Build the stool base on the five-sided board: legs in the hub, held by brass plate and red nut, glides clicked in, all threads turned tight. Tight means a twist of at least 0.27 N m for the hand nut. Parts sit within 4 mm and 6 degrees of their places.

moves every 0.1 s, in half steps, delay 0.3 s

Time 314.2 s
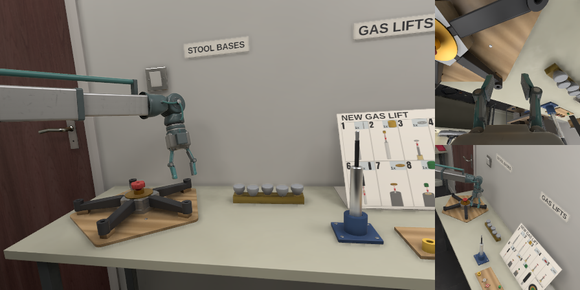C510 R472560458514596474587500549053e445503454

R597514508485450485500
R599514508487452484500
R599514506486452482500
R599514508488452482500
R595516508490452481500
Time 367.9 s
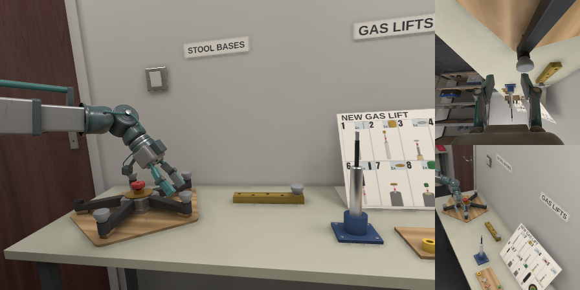C510 R470559424557581486525499597053e419509416

R647512545500478500500
R647512545500478500500
R647512545500478500500
R647512545500478500500
R647512545500478500500
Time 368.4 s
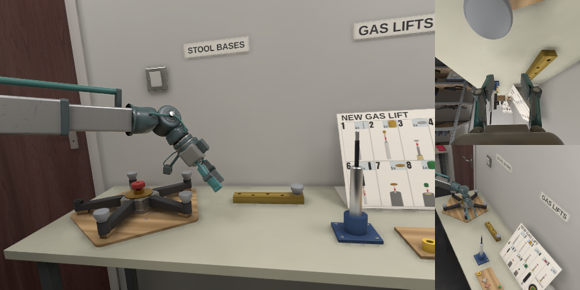C510 R500561433558581494510500600053e446512422

R647512545500478500500
R647512545500478498500
R647514545500478498500
R643516544500478500500
R625516537502480500500
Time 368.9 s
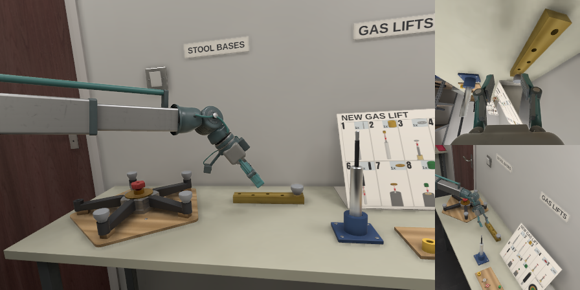C510 R529564442558581503495500600053e475514427

R600516532502484500500
R563512519
R532508510
R511504504500498500500
R502500502
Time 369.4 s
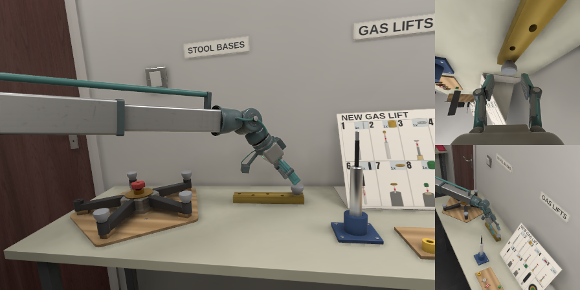C510 R555567450557581511481500598053e501517432

hold
hold
hold
R498514500
R496526501
R496538501
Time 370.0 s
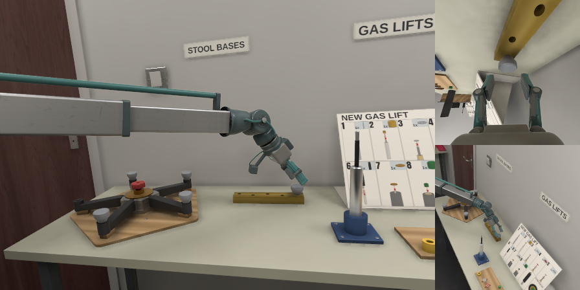C510 R560567451557581513479500598053e505518432

R498538500500500498500
R500532500
R500522500
hold
hold
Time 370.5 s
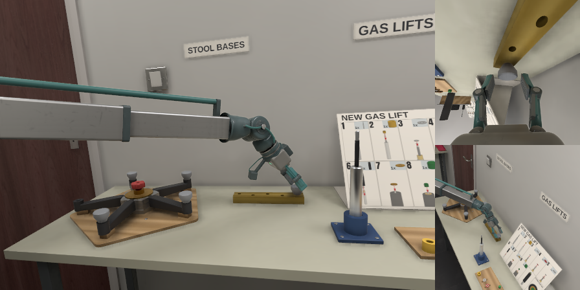C510 R559573451558581513479500598053e505522432

hold
R500500500500500500460
R500500500500500500460
R500500500500500500460
R500500500500500500460
R500500500500500500490
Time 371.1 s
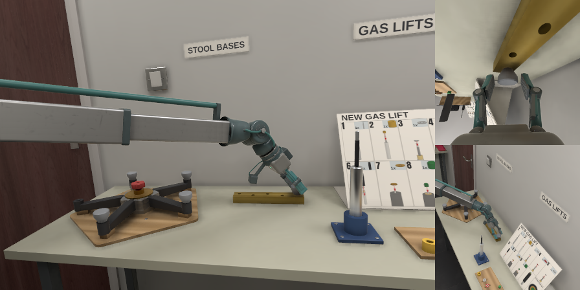C510 R559575451558581513479500598053e505525432

R500500500500500500490
R500500500500500500490
hold
hold
hold
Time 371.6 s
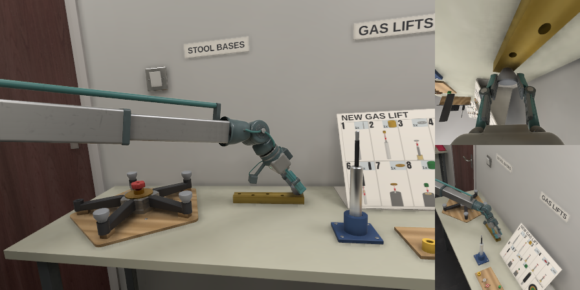C510 R559575451558581513479500598037e505525432

hold
R500476500
R498450500
R488412500
R474390501
R445384500
R416396500
R388422499500502500500
R369448498
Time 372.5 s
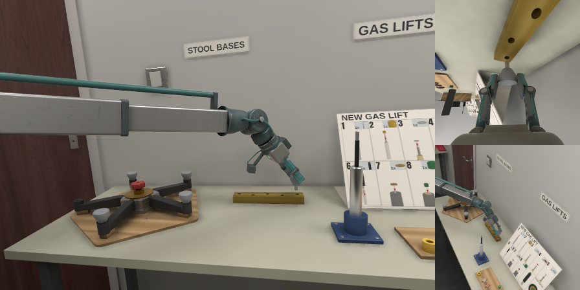C510 R558564451558581513479500598037e503515432

R358472501
R353488500500502500500
R353496500
R353498500
R353498500500502500500
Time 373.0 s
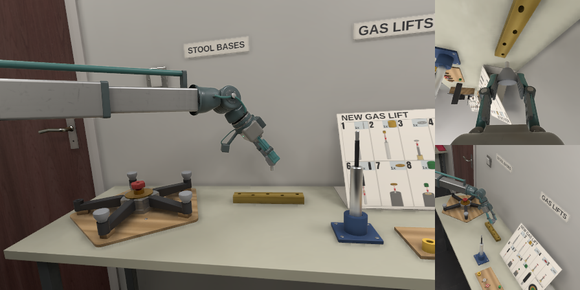C510 R537549451558581512479500598037e483501431

R351498500
R351498500
R351498500500502502500
R351498500
R353498498500502500500
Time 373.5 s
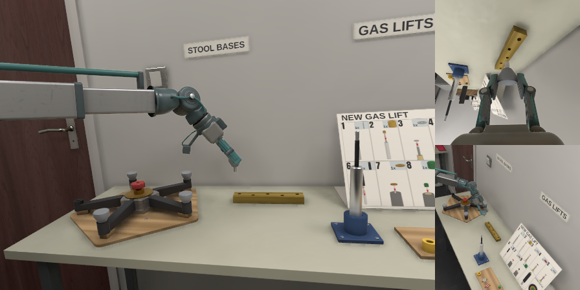C510 R508548451558580512480500598037e454501430

R353498498500502500500
R353498498
R353498500500502500500
R351498500
R351498500500502500500
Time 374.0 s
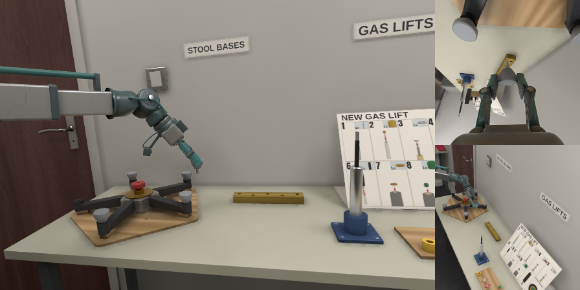C510 R478548451558580511482500598037e426500428

R351498500
R353498500500502502500
R353500500
R353498500500502502500
R351498500500502500500
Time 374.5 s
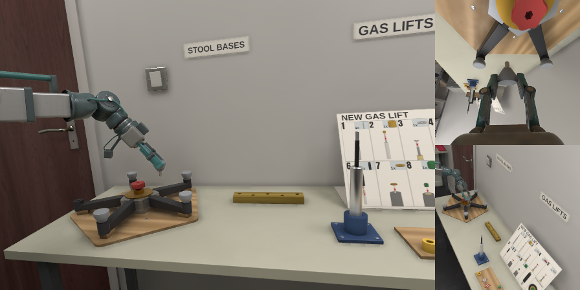C510 R449547451559580510483500599037e399500426

R351498500500502500500
R351500498
R353506498
R355514499500502502500
R363534498
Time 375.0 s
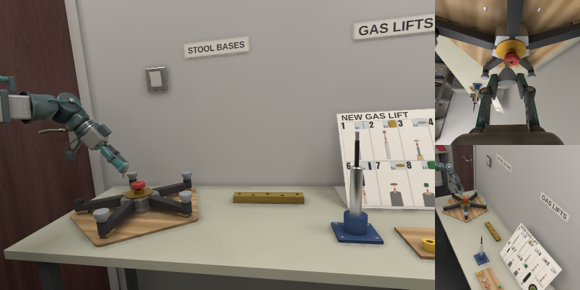C510 R419547451559580510484500599037e374499424

R376554499
R406570500
R441574499
R471556499
R488532500
